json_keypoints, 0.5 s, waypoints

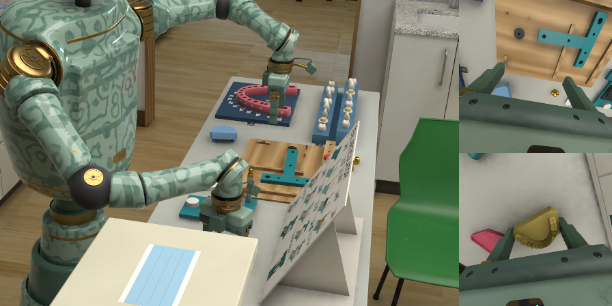R 515 -164 19, 0 0 -100, 99 -15 0, 77. L 438 365 151, 0 0 -100, 18 -98 0, 106. Base. Camera 1062 -1510 974, -34 83 -44, 92 40 4
{"right": {"points": [515.5, -164.2, 139.2, 467.5, -156.7, 19.3, 563.3, -171.0, 19.2]}, "left": {"points": [438.5, 365.9, 271.0, 449.4, 303.2, 151.2, 427.2, 427.7, 150.8]}, "base": [0.0, 0.0, 0.000]}

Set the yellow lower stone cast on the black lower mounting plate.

{"right": {"points": [498.9, -129.9, 172.8, 461.3, -107.9, 52.9, 536.6, -151.1, 52.8]}, "left": {"points": [438.5, 366.0, 271.1, 449.4, 303.3, 151.3, 427.2, 427.8, 150.9]}, "base": [0.0, -0.1, 0.000]}
